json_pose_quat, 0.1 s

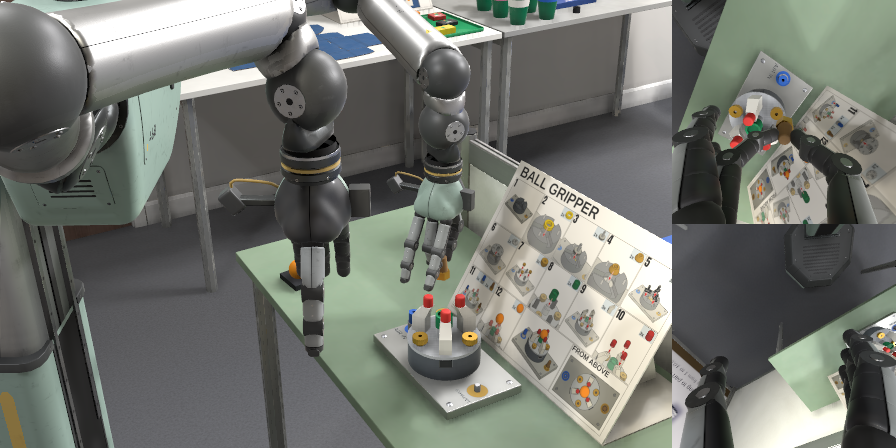R 362 -303 395, 0 0 -100, 0 100 0, 126, tips 0 -75 145, 23 74 147, 0 74 147, -23 74 147. L 522 168 175, 0 1 -100, 53 85 1, 11, tips 0 16 144, 23 -78 145, 0 -13 146, -23 -84 143. Base. Camera 440 -1092 897, -6 88 -46, 100 5 -4
{"right": {"position": [0.362, -0.303, 0.395], "rotation": [0.002, 0.000, -1.000, 0.000], "gripper": 0.126, "thumb": [0.000, -0.075, 0.145], "index": [0.023, 0.074, 0.147], "middle": [0.000, 0.074, 0.147], "ring": [-0.023, 0.074, 0.147]}, "left": {"position": [0.522, 0.168, 0.175], "rotation": [0.002, -0.278, -0.961, -0.004], "gripper": 0.011, "thumb": [0.000, 0.016, 0.144], "index": [0.023, -0.078, 0.145], "middle": [0.000, -0.013, 0.146], "ring": [-0.023, -0.084, 0.143]}, "base": [0.000, 0.000, 0.000]}

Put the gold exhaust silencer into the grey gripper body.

{"right": {"position": [0.361, -0.303, 0.396], "rotation": [0.001, 0.000, -1.000, 0.000]}, "left": {"position": [0.540, 0.111, 0.197], "rotation": [0.003, -0.227, -0.974, -0.004], "gripper": 0.000, "thumb": [0.000, 0.008, 0.142], "index": [0.023, -0.078, 0.146], "middle": [0.000, -0.003, 0.142], "ring": [-0.023, -0.088, 0.140]}}
